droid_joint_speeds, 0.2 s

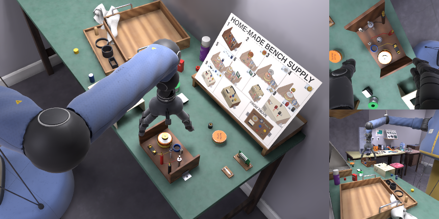R joints 101 46 -115 102 -72 4 -24, 762 -320 115, -1 0 -100, -98 19 1, 152, tips 0 -89 178, 15 87 179, -15 86 179. Torso joints 738. Base. Camera 608 -993 1159, 13 58 -80, 98 -22 0

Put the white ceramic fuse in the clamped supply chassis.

[0.00, 0.00, 0.00, 0.00, 0.00, 0.00, 0.00, 0.00, 0.000, -0.009, -0.002, 0.000, 0.000, 0.000, 0.000, 0.000, 0.000, 0.000, 0.000, 0.000, 0.00]
